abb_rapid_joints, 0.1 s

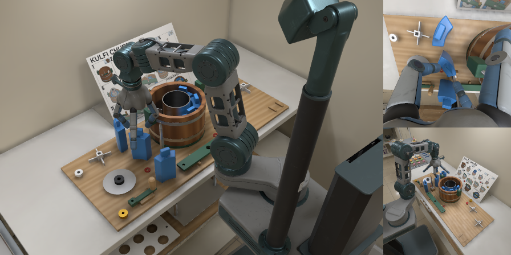R joints -43 19 8 103 0 69 149, 505 255 175, 0 0 -100, -58 -81 0, 47, tips 0 -33 157, 124 0 138, 0 33 158, -124 0 138. Torso joints 582. Base. Camera -372 686 1039, 59 -44 -68, -60 -80 0
MoveAbsJ [-42.7,19.0,8.2,103.2,0.1,68.6,149.4], vmax, fine, tool0;
g_MoveTo 47.0;
Set_thumb [0.0,-32.8,157.5];
Set_index [123.7,0.0,138.4];
Set_middle [0.0,33.2,157.6];
Set_ring [-123.8,0.0,138.4];
Set_torso [581.6];
Set_base [0.0,0.0,0.0];

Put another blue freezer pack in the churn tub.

MoveAbsJ [-42.7,19.0,8.4,103.5,0.0,68.0,149.2], vmax, fine, tool0;
g_MoveTo 47.1;
Set_index [124.0,0.0,138.1];
Set_middle [0.0,32.6,157.1];
Set_ring [-124.0,0.0,138.6];
Set_base [0.1,0.0,0.0];
